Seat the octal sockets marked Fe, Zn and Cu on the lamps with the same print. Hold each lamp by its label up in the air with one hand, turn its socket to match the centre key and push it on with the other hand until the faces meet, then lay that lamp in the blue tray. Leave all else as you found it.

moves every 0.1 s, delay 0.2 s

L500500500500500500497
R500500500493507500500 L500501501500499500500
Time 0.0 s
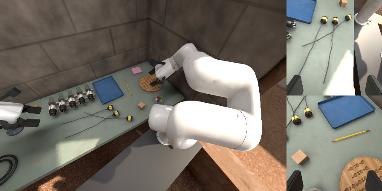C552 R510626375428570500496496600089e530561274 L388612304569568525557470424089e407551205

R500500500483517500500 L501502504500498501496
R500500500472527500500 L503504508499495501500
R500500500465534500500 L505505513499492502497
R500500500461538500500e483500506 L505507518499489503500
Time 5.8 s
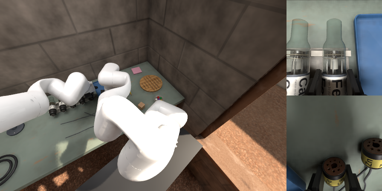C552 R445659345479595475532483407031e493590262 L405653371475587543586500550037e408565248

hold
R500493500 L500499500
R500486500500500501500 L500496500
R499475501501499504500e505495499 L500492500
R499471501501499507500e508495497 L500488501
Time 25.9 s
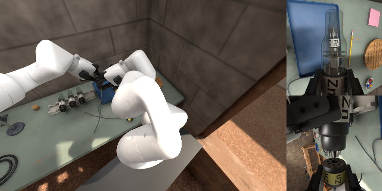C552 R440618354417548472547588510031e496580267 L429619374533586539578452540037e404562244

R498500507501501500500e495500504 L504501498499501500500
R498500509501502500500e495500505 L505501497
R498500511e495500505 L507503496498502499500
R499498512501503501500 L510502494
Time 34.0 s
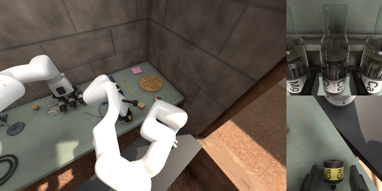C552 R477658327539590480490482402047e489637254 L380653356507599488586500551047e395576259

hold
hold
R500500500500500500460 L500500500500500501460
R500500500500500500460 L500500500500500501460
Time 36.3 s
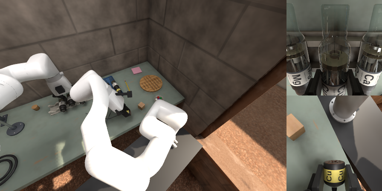C552 R474645329556581482509473404031e486622256 L380649356507599489586499551037e395575259

R487495508493484488500 L509486504502500497500
R487495508493484488500 L511488505502501496500
R487495508493484489500e493497508 L512490506502501496500
R487495508493484489500 L515491507503500495500
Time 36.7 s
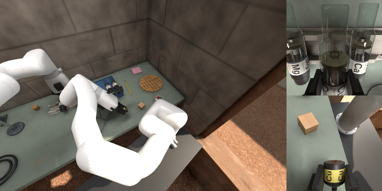C552 R469643331571570489524461411031e483618259 L383643357510599491586496551037e395575258

R487495508493484489500 L518493506503500495500
R487495508493484489500 L518493507503500495500
R487494508493484489500 L519493508503500495500
R487494508493484488500 L519494509503500495500
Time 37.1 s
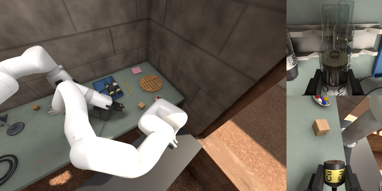C552 R465642334581559498534450421031e481616262 L388640359516599494586489550037e395574258

R487495508494484488500 L519494508503500495500
R486495508494484489500e498506501 L519494508503500495500
R487495508493484489500e499509500 L520494508503500495500
R487495509493484489500 L520494509504500495500
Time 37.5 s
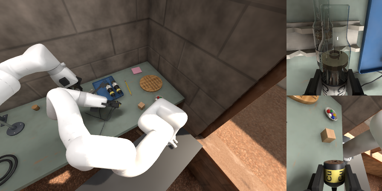C552 R459639338589544514542435437031e480615264 L396637363523597498585481549037e396575258

R487494508493484489500 L520495508503501495500
R485494508493484489500 L519494508503501495500
R486495508493484488500 L519493508503500494500
R486495508493484488500 L519494508503500494500
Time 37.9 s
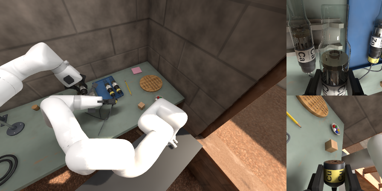C552 R454637341590533529544423453031e479618263 L404635366530596502584473548037e396575258

R486495508493483489500 L519494508503500495500
R485494509493483489500 L519494508504500495500
R486495508493483489500 L520493508504500495500
R486496508494484489500 L517494507503500496500
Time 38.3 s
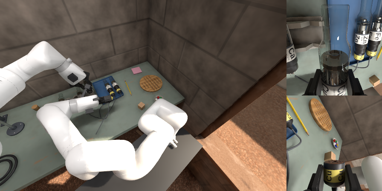C552 R448635345586523546539413471031e481617261 L412633369537593505581465546037e397575259

R486495508494484489500 L515495507502500496500
R486495508493484489500 L514496506502500496500
R486495508493484489500 L511495505502500497500
R486496508493484490500 L509497504502500497500
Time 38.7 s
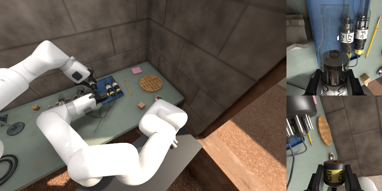C552 R443633348578516560531406485031e485616258 L418631372541591509580459545037e398576260

R487496507494485491500 L508498503
R490496505495488493500 L504499502501500499500
R493498503497492495500 L503498502501500499500
R497499502499496497500 L502499501
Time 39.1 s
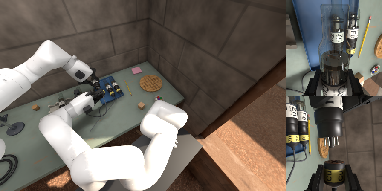C552 R436631351564512576517401501031e489613254 L423630374546588511578455544037e398576260

hold
R500500500
hold
hold
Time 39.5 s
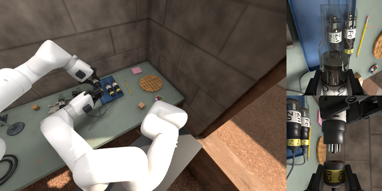C552 R435630352559511580512401505031e491612253 L424629374546588512577453544037e398576260

R500500503500499501500
R499500506499499501500
R498500507499499501500
R497500507
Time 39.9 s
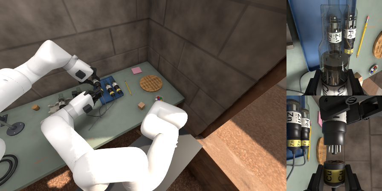C552 R435631353558511580512401505031e491612253 L424629374546588512577454544037e398576260

R496500506 L500500499
R497500506 L502500499499501500500
R496500506 L503501498
R496499507501499500500 L505501497499502499500
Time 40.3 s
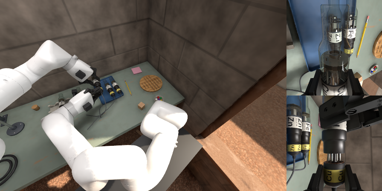C552 R433630356558513581513401506031e490612254 L424629374546588512577453544037e398576260

R495499507 L508502494498502499500
R495499508500498500500 L512503493497503498500
R495499509 L515504491
R494498510 L518504490496504498500
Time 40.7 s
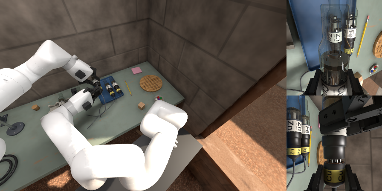C552 R432630357558512581513401505031e489612255 L424629374546588511577454543037e398576260

R495498509501498501500 L518504490
R496498507
R498499505501498500500 L513503493498502498500
R500499503500499500500 L506501499500500499500
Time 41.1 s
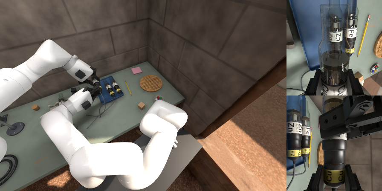C552 R431630358558512581513401506032e488612256 L424629374546588510578454543037e398577260

R501500501 L500500501500499500500
R502500500500500500500 L497499503501499500500
R502500499 L495498503501499500500
hold
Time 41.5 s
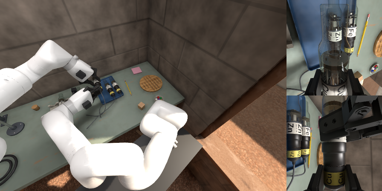C552 R432630358557512581513401506031e488612256 L425629374546588510578454543037e398576260

R501501498
L495499502
hold
R501501498500501500516
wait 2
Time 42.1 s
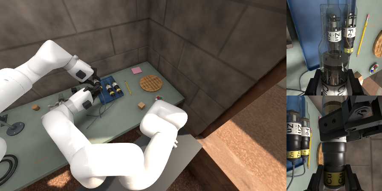C552 R432630359557512581513401506031e488612256 L425629374547588511577454543037e398576260

hold
L501500500500500500500
hold
R498499497
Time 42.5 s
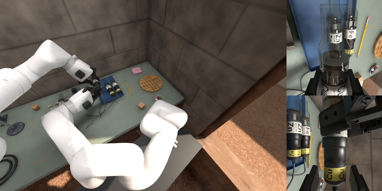C552 R432631358558512581513401506047e488612256 L423629374546588512577454543037e398577260

R495498492 L500500500
R497498488499499501500 L499504500500500501500
R504498487497499502500 L498511502498499502500
R518497492494498505500 L496523505496498504500
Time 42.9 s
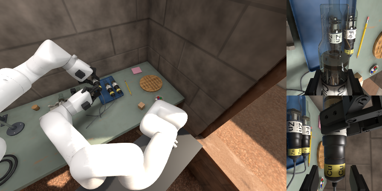C552 R431630356558512581513401506047e488612256 L423629375546588512577454543037e398576260

R533498501492496507500 L495537509495498507500
R547499508490495508500e546465482 L497545510495498507500
R557499512490496508500e553457488 L497550511497498507500
R561498515489496508500 L490547511500499506490
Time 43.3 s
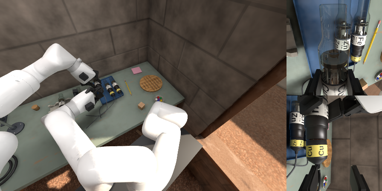C552 R438630354552523582519403515049e496606251 L424638376542591507578460548038e399581264

R562498516489496507500 L492539509501500504490
R557495517489496507500 L497527507502502503490
R548493520488495508500 L502514505502502501490
R541488522487494510500e542483505 L505507501501502500507
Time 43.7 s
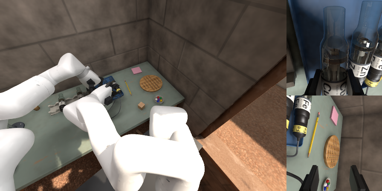C552 R458629358544539581528408529047e517591247 L424654379536593505579466552037e401588270

R536485526486493511500e536485507
R531482526486493511500
R528482526487494510500 L500500500500500500500
R523484522490495509500
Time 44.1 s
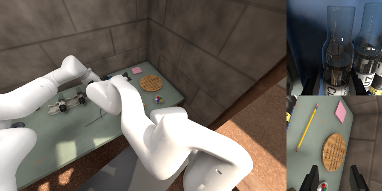C552 R476624368529560574537421549047e535584249 L425658380536593506580466550044e402590270

R517489516493496506500
R509493508496498503500
R504496504498499501500
hold
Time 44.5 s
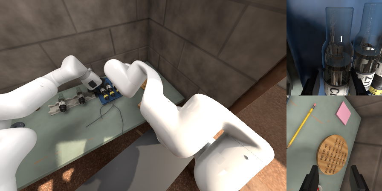C552 R484619376518572567541432561047e542579253 L425658381536593506580466550044e402590270

hold
hold
R500500500 L498494499
L496487497
L492475495
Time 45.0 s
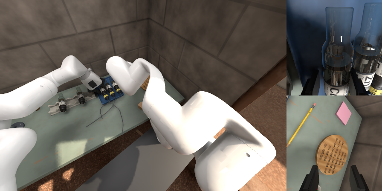C552 R485618377517573566541434563047e543578254 L425658381536593506580466550044e402590270

L490466491
L487461485
L486458480
L488461473
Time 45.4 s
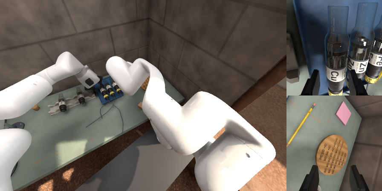C552 R485618377517573566541434563047e543578254 L423651379536593506580466550044e401586268

L489465467
L489469466
L490474468
L493481475
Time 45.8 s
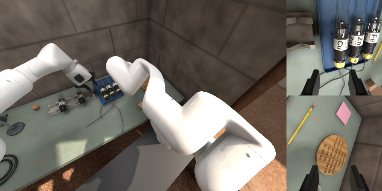C552 R485618377517573566541434563047e543578254 L417634369536593507580466549044e399573258

L496488484
L498495492
hold
L500499500
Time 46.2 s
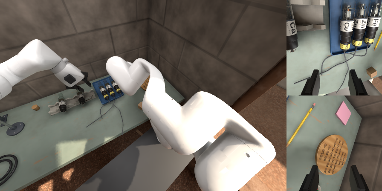C552 R485618377517573566541434563047e543578254 L414626359536593507580466549044e399565248

hold
hold
R499500500498501502500 L501502501
R497501500496501504500 L502503503501500501500
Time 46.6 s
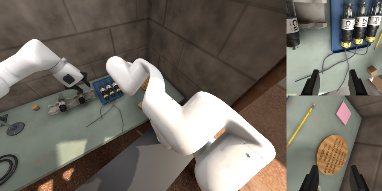C552 R485618377517573566541434563047e543578254 L414625358536593506580466550044e399565247

R494501501492502508500 L503506506502499502500
R491502500488502511500 L504508509503499502500
R489501501486503513500 L505511513503499503500
R489502501485503513500 L506515515503498504500
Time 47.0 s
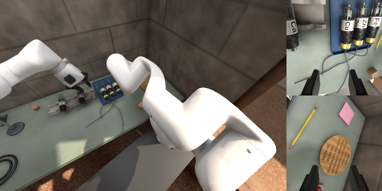C552 R485619377515576563544438564047e543576256 L414626358535593507580466549044e400565248

R489501501485503514500 L509517517504498504500
R489502500485503514500e500485519 L509518519506498505500
R489501500485503514500 L508519520506498505500
R489501501485503514500 L510519520505498505500
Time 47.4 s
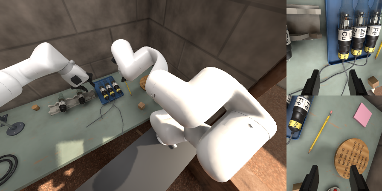C552 R480619377501589545557463573047e543568264 L417632364530595512581468550044e401567250

R489501502484503514500 L508518519505498505500
R488502501485503514500 L508515517505498504500
R489501501485503514500 L507513513504498504500
R491501500487503513500 L505511510503498503500
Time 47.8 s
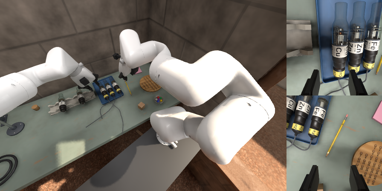C552 R475620377485595526565490575047e544562272 L420639372524595519581470550044e403570254

R492500501489502510500 L504507508503499502500
R495500499493501506500 L501505505
R497500500496501503500 L500502503501500501500
hold
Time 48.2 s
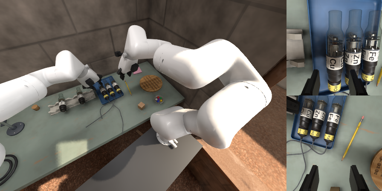C552 R472620377469595510568515572047e544559279 L423643377519595524582471550044e405572257

hold
hold
hold
L501506500
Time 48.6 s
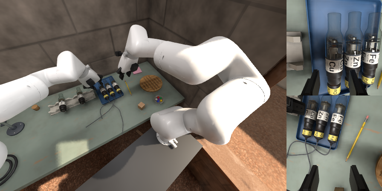C552 R471620377467594507568519571047e544558280 L423644378519595525582471550044e405572257

L503513501
L505523502
L506527504500501499500
L505525504
L504521504500500500500
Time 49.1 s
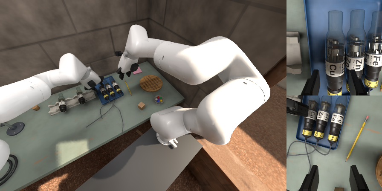C552 R471620377467594507568519571047e544558280 L423647378519595524582471550044e405573258

L503513502
L503506502
L500503501500500500500
hold
